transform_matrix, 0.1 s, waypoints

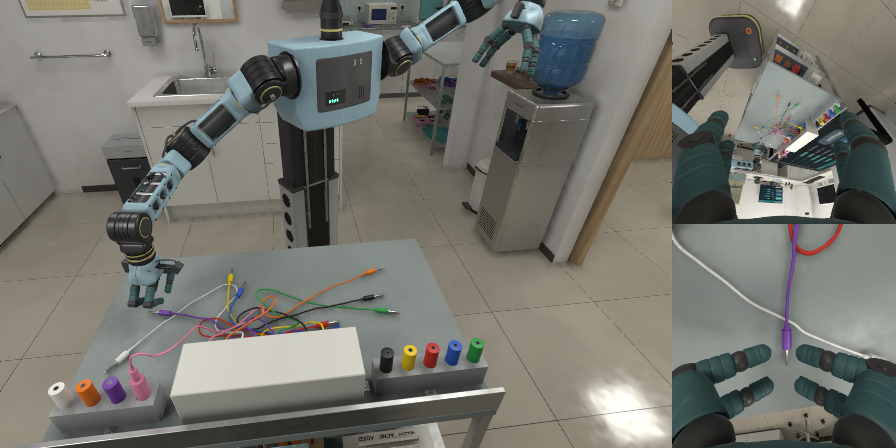R 200 -648 51, 0 0 -100, 74 -68 0, 20, tips 19 -19 109, 19 18 109, -19 18 109, -19 -18 109. L 452 226 526, -1 -40 -91, 100 -3 0, 112, tips 19 66 131, 19 -66 131, -19 -66 131, -19 66 131. Base. Camera 991 -684 734, -66 49 -57, 60 80 -1
right matrix: 0.677 0.736 0.002 0.200 0.736 -0.677 0.002 -0.648 0.003 0.000 -1.000 0.051; gripper: 0.020; thumb: 0.019 -0.019 0.109; index: 0.019 0.018 0.109; middle: -0.019 0.018 0.109; ring: -0.019 -0.018 0.109
left matrix: 0.027 1.000 -0.012 0.452 0.914 -0.029 -0.405 0.226 -0.405 0.000 -0.914 0.526; gripper: 0.112; thumb: 0.019 0.066 0.131; index: 0.019 -0.066 0.131; middle: -0.019 -0.066 0.131; ring: -0.019 0.066 0.131
base: 0.000 0.000 0.000

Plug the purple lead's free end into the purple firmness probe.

right matrix: 0.676 0.737 0.013 0.200 0.737 -0.676 -0.002 -0.651 0.007 0.011 -1.000 0.045; thumb: 0.019 -0.020 0.110; index: 0.019 0.019 0.109; middle: -0.019 0.019 0.109; ring: -0.019 -0.020 0.109
left matrix: 0.028 1.000 -0.014 0.452 0.914 -0.032 -0.405 0.226 -0.405 -0.001 -0.914 0.526
